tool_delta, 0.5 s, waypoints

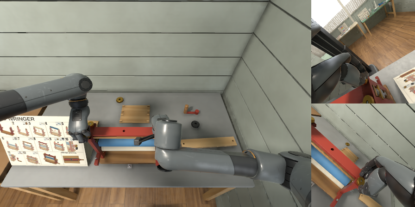R 9 561 301, 1 100 0, -11 0 99, 25, tips 11 25 123, 25 65 124, 6 68 124, -13 42 57. L -299 564 295, 0 100 0, -8 0 100, 0, tips 26 -48 119, 24 -57 124, 6 -61 126, -14 -43 56. Base. Head 0 50. Camera 851, 0 77 64, 100 0 0

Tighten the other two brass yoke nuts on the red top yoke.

R498500500499500426511t505496500i501507500m500505500r500498509 L494504501499499499501t496480489i499517492m500521489r500502502 B500500500
